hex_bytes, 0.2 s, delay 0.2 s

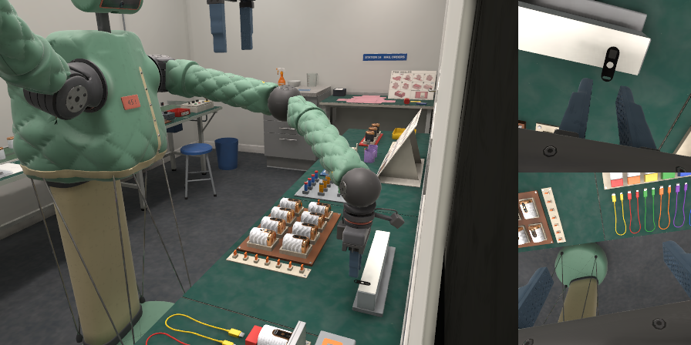R -44 9 718, 0 100 0, -33 0 -94, 110. L 214 528 793, 0 100 0, -40 0 -92, 25. Camera 624, -1 33 94, 100 3 0

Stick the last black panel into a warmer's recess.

8008018008008008000007FF8047FA800800800C5A
